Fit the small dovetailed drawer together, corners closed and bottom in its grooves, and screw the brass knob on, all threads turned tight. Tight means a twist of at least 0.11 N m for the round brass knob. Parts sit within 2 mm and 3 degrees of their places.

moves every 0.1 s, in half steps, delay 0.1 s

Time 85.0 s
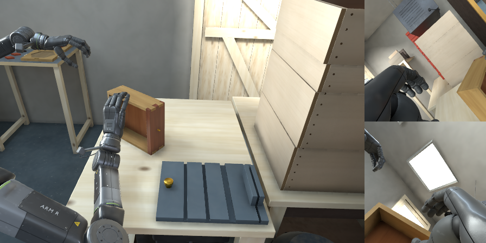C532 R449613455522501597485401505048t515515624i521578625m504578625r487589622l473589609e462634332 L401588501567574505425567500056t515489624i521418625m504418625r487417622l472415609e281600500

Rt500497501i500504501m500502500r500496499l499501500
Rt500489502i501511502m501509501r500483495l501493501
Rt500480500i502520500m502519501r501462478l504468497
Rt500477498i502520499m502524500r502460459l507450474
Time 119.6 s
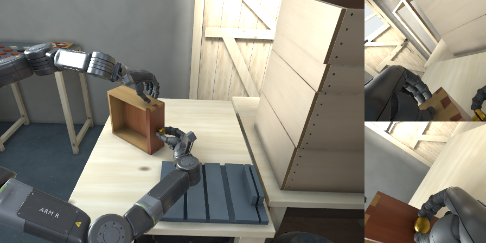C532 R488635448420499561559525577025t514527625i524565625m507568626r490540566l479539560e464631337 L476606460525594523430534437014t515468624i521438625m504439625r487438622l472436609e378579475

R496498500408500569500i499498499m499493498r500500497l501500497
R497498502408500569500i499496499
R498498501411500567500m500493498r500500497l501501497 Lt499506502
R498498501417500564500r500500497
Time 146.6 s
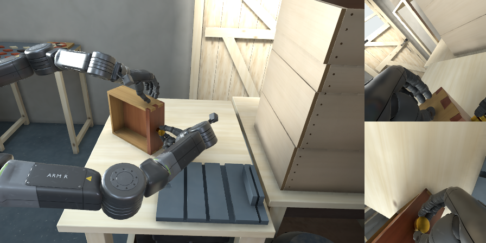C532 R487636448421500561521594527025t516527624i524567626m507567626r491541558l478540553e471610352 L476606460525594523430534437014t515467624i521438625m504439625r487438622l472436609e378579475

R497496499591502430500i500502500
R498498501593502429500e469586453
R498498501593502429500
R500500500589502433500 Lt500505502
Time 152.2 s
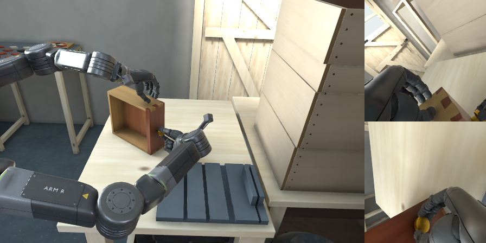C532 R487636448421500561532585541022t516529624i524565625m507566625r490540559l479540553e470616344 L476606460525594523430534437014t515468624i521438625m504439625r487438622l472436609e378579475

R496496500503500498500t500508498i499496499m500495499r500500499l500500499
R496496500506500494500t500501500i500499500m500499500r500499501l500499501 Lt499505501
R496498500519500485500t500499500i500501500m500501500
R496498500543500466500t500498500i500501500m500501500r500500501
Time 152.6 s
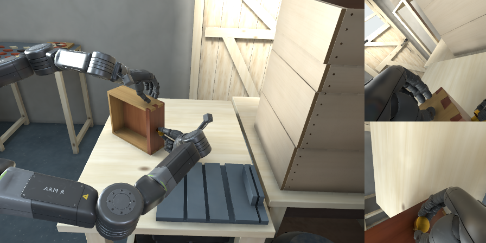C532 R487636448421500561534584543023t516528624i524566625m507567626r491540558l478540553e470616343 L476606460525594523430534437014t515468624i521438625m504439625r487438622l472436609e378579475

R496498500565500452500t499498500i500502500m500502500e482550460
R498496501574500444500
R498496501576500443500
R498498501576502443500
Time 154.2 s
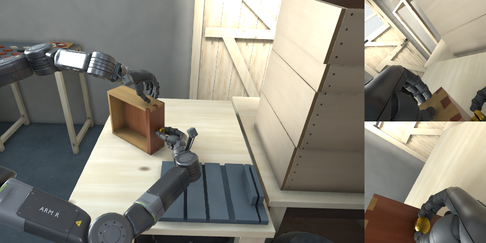C532 R487635448420500560556536574024t514528625i524566626m507567626r490540566l479539559e464632337 L476606460525594523430534437014t515467624i521438625m504439625r487438622l472436609e378579475

R497498499439502546500l501500497
Rt502511497i499492498m500494498r500500497l501500497
R497498499491500505500r500500497
Rl500500498
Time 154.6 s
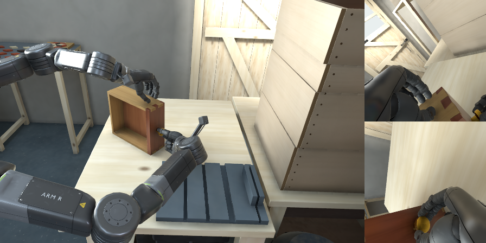C532 R487635448421500561543572555022t515529624i524565626m506567625r490540562l479539556e469619339 L476606460525594523430534437014t515468624i521438625m504439625r487438622l472436609e378579475

Rt501512497i498492498r500501497l500500498
R498498501503500498500t501507498i499495499m500496499r500500499l500500499
R498498501507500496500t500501500i500499500m500499500r500500501l500500501 Lt499505502
R497498499522500485500t500499500i500501500m500501500
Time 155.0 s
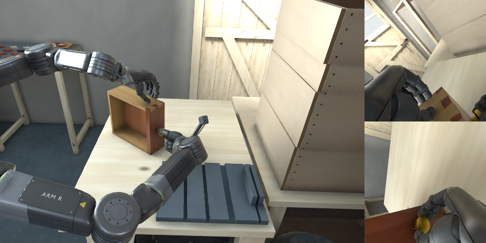C532 R487635448421500561543571555023t515529624i524565626m506567625r490540559l479539554e469619340 L476606460525594523430534437014t515467624i521438625m504439625r487438622l472436609e378579475

R496498500550500462500t500499500i500502500m500502500
R496498500573500442500t500498500i500502500m500503500
R498498501584500434500e459588505
R500498500575500441500 Lt499506501
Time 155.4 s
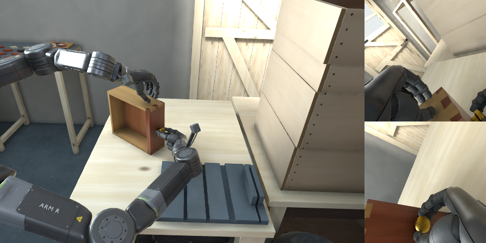C532 R487635448420500561557533575027t516527624i525568626m506570625r490540561l478539555e465628337 L476606460525594523430534437013t515467625i521438625m504439625r487438622l472436609e378579475

R500498500546502467500t500499500i500501500
Rm500499500r500500502l501500502
Rt499499500i499501500l501500503 Lt499506500
Rr500500502l500500503
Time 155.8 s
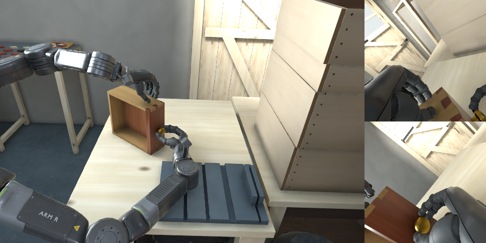C532 R487635448421500561561500579029t516526624i525569626m506570625r490540562l479539556e460639340 L476606460525594523430534437014t515467625i521438625m504439625r487438622l472436609e378579475

Rt500501500i499496499m500499500r500500504l500500503
Rt500505500i500493499m500495500 Lt499506501
hold
Rt500502500i500501500m500495500
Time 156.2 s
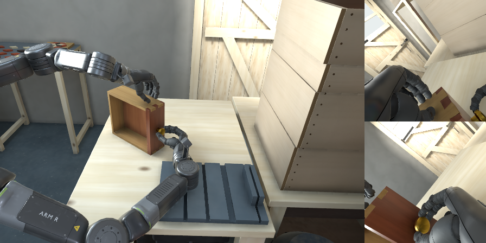C532 R487635448421499561561500579024t515527625i524566625m506567625r490540566l479539560e460639340 L476606460525594523430534437014t515468624i521438625m504439625r487438622l472436609e378579475

Rt500507498i499497499m500497499r500501499l500500499
Rt501517495i499492498m500493497r500500497l500500497
R496498500497500499500t502520493i499490497m500491496l501500497
R498498501485500511500t501517495i499492498m500492497r500500497 Lt499506502
R497498502468500525500t501518495i498491498m499491497r500500497l501501498
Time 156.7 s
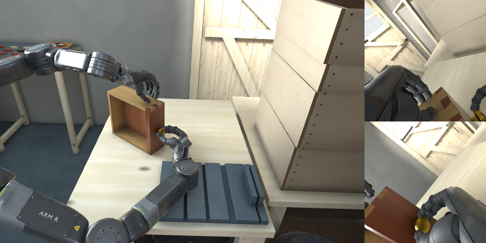C532 R487636448421500561561501579021t515529624i524565625m507566625r490540564l479539557e460638340 L476606460525594523430534437014t515468624i521438625m504439625r487438622l472436609e378579475

R497498502450500538500m499491496r500500497l501500498
R497498502441498545500t502519494i498491497r500500497l500500498
R497498502435498548500i499490497m500490496r500500497l500500498
R496498500434500549500t502520494l500500498e531428514
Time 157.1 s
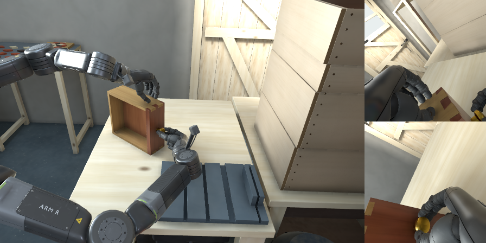C532 R487635448421499561555543572021t515529624i523564625m506566625r490540560l479540555e465629337 L476606460525594523430534437014t515467624i521438625m504439625r487438622l472436609e378579475

R497498499434500549500t503522493i499489497m500489496r500501497l500501498
R497498499435500548500t503524491i498488496m500488495l500501498
R496498500455500535500t503524491i497487496
R496498500478500515500t504524491i497488496m499487495r499501499l500501499
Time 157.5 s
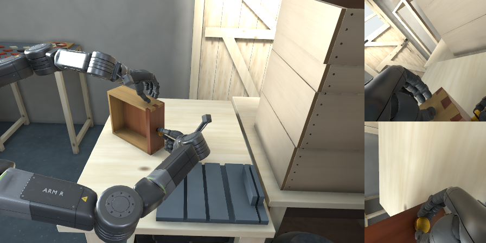C532 R487635448421500561534584543020t513530624i525564625m507566625r491541557l479541552e470617342 L476606460525594523430534437014t515468625i521438625m504439625r487438622l472436609e378579475

Rt506524492
Rr499501499l500501499
hold
R496498500502498499500t504515496i499493498m499492497 Lt499505501
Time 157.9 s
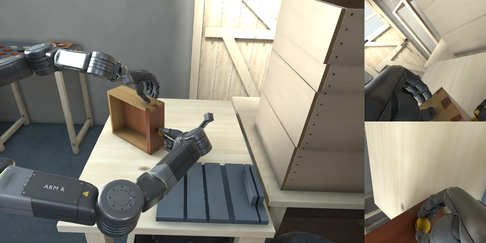C532 R487635448421501561531587539020t513530624i524564625m506566625r490542556l478542551e470615344 L476606460525594523430534437014t515468625i521438625m504439625r487438622l472436609e378579475

R496500500507498496500t501503500i500499500m500499500
R496500500520500486500t500499500i500501500m500501500r500500501l500499501
R496498500546500467500t500499500i500502500m500502500
R496498500565500449500t499499499i500502500m500502500e482552457
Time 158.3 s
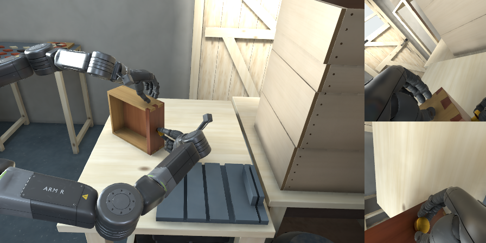C532 R487635448421500561536581546024t514527625i525565625m506567625r490542556l478541551e470616343 L476606460525594523430534437014t515468625i521438625m504439625r487438622l472436609e378579475

R497498499577500440500t499498499i500502500m500503500
R498496501578502439500t499497500i499503500m500503500
R498498501578502442500m500501500
R500498500566502451500t500498500r500500502l501500501
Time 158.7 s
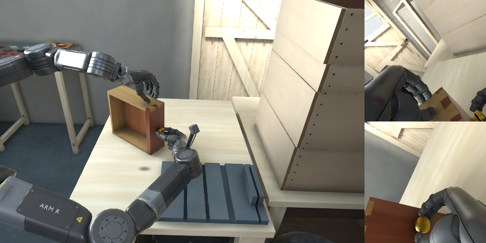C532 R487635448420501561558529576030t513525624i524569625m506571625r490542557l478541552e465628337 L476606460525594523430534437014t515468624i521438625m504439625r487438622l472436609e378579475

R500500500539502471500t501499500
Rt502500500r500499506l501499505 Lt499505500
R498498501503500498500t502500500r500500504l500499504
Rr500500503
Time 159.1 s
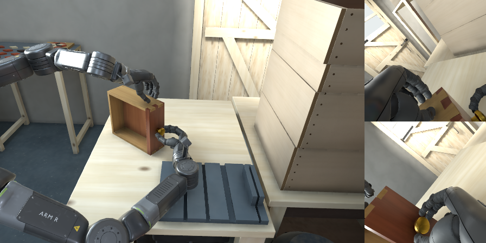C532 R487636448421500561561500579031t514524624i524570625m506570625r490541561l479540555e460639340 L476606460525594523430534437014t515468624i521438625m504439625r487438622l472436609e378579475

Rr500500502l500500502
Rt500501500i500498500m500498500r500499504l501499503
R496498498t500507500i500495500m500495500
R495498496498500501500t500509500i500495500m500495500 Lt499504502
R498496497485500511500t500504500i500495500m500495500e512478484
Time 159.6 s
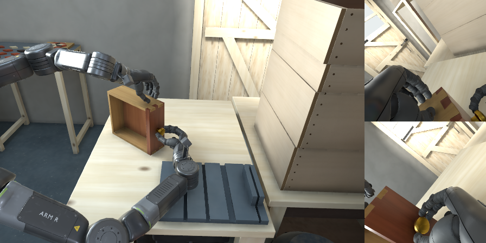C532 R487636448421500561561500579028t515525624i524568625m506568625r490540566l479539559e460639340 L476606460525594523430534437015t515468624i521438625m504439625r487438622l472436609e378579475

R497496499466500526500i500497499m500498499
R497496499449500540500t502511497i499492498m500492497r500500498l500501498
R496498500435500548500t503521493i498489497m499488495r500500497l501500497
R497500499428498552500t504523492i498488496m499485494l501500497 Lt500504501
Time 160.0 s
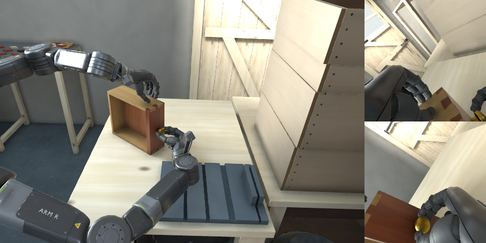C532 R487635447421499561559524577023t514529624i524565625m507568626r490540566l479539559e464632337 L476606460525594523430534437014t515468625i521438625m504439625r487438622l472436609e378579475

R497500499428498555500t505523492i497487496m499484494r500500497l501500497
R496502498426500556500m499483493r500500497e526432538
R496502498427500553500t508523492l500500498
R494502497446498538500t511523492i498490497r500500497l500500498
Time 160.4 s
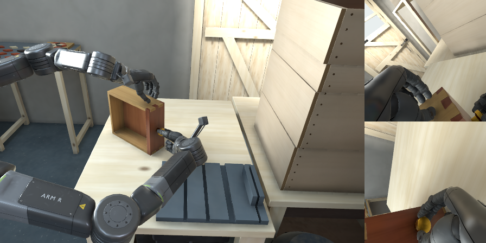C532 R487635448421499561541574553020t509531623i524562625m506568626r490540562l479539555e469618340 L476606460525594523430534437014t516468625i521438625m504439625r487438622l472436609e378579475

Rt515523492l500501498 Lt498504500
hold
R495504496497498502500t517524492m499482493r500501498l500501498 Lt498503500
hold
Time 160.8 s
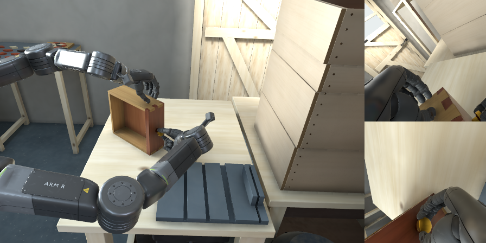C532 R487635448421500562527590535018t507531623i525560624m506568626r490540559l479540553e471613345 L476606460525594523430534437015t515468624i521438625m504439625r487438622l472436609e378579475

hold
Rt510515496i498496498m500489496
Rt501503500i500499500m500498500r500500501l500500501 Lt499502501
R497504495t499499500i500501500m500501500
R499504494t499499500i500501500m500501500
R507502489t499499499i499502499m500502499 Lt499502501
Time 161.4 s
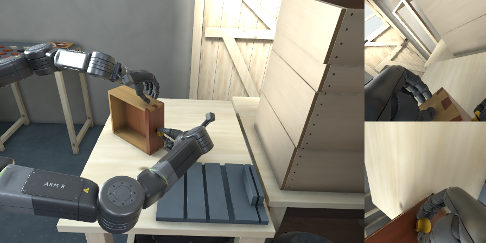C532 R488635447421500561527590534021t509529624i526561625m506569626r490540558l478541552e471613346 L476606460525594523430534437015t515468624i521438625m504439625r487438622l472436609e378579475

R516500484t499498500i499502500m500503500
R521498481t502493500i500508500m500507500r500500502l500500502
R521496481t504489501i500513501m500509500r500500503l501499504
R512496489t505491500i499511500m500505499r500500504l500499503
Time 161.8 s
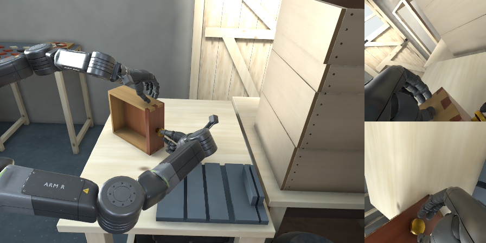C532 R490636444421500561526590534028t508526624i525565625m506572626r490540559l478541553e471613345 L476606460525594523430534437014t515467624i521438625m504439625r487438622l472436609e378579475

R504496495t504495500i499506500m500501499r500500504l500500503
Ri499502500l500500502
Rt502500500m500499500r500500502
Rr500500502l500500502
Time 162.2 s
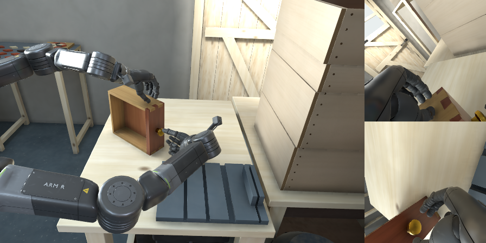C532 R492635443421500561526590534044t514517624i524576625m506577625r490540564l478540557e471613345 L476606460525594523430534437014t515467624i521438625m504439625r487438622l472436609e378579475

L497502502t500504501
L497496502e497490499
Rl501499501 L498482501e497476495
L498464501e498464492
R496496500500500500500 L496458498t500499500e495468491
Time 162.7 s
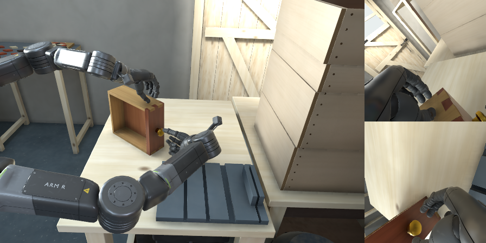C532 R493636443421500561526590534044t515517624i524576625m506577625r490540566l478540559e471613345 L476605460525594523430534437016t515470625i521438625m504439625r487438622l472436609e378577475

Lt500498499
hold
hold
L498498501t500499500
